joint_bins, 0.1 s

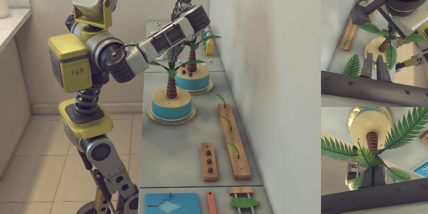R joints 117 11 -112 88 -49 87 50, 375 -21 273, -29 -9 -95, 29 -96 0, 3. L joints 114 28 -119 69 -19 80 88, 483 70 328, -32 -63 -71, -88 47 -2, 11. Torso joints 452. Base. Camera -409 -1335 1001, 40 74 -54, 87 -48 -1

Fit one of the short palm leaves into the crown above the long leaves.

128 128 128 128 128 128 128 19 128 128 128 128 128 128 128 26 128 128 128 128
